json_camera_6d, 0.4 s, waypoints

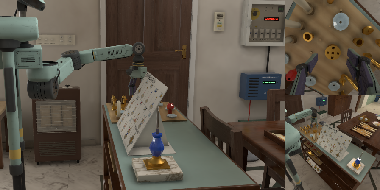R -27 -9 1966, -3 98 20, -73 -16 67, 72. Base. Camera 515, 2 -98 -21
{"arm": {"position": [-0.027, -0.009, 1.966], "rotation": [-0.683, 0.130, -0.719, -0.730, -0.156, 0.665], "gripper": 0.072}, "base": [0.000, 0.000, 0.000]}

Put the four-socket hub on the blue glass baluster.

{"arm": {"position": [-0.017, 0.005, 1.982], "rotation": [-0.684, 0.141, -0.716, -0.730, -0.158, 0.666], "gripper": 0.072}, "base": [0.000, 0.000, 0.000]}
